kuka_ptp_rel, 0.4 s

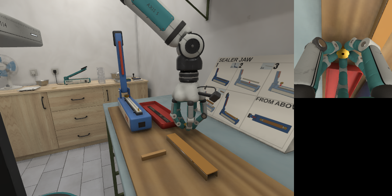R joints 18 81 52 0 46 -160, 707 -207 47, 0 0 -100, -79 62 0, 20, tips 0 -18 146, 17 -6 146, 10 14 145, -10 15 145, -17 -6 145. Torso joints 868. Camera 473 -615 266, 22 94 -25, 97 -24 -4

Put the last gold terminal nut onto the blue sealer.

PTP_REL {A1 -0.03, A2 -0.12, A3 0.10, A4 0.00, A5 0.02, A6 0.03}
GRIP(5.0)
SET_thumb({thumb_x 0.0, thumb_y 0.1, thumb_z -1.0})
SET_index({index_x -1.1, index_y 0.8, index_z -0.8})
SET_middle({middle_x -0.9, middle_y -1.0, middle_z -0.9})
SET_ring({ring_x 0.1, ring_y -1.9, ring_z -0.9})
SET_little({little_x 1.2, little_y 0.0, little_z -0.8})
